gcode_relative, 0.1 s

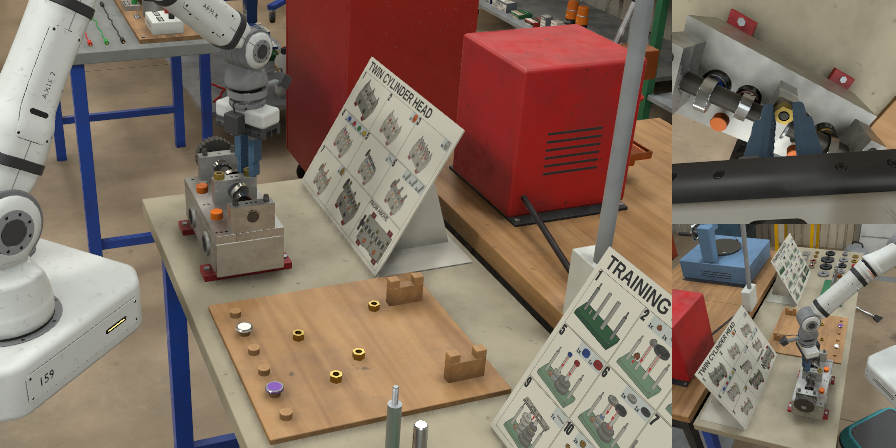R 179 494 148, 0 0 -100, 99 -17 0, 16. Base. Camera 1043 -884 871, -40 80 -46, 89 46 2

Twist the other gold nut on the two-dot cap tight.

G91 G1 X0.0 Y0.0 Z0.0 A0.0 B0.0 C-12.4 S0.1
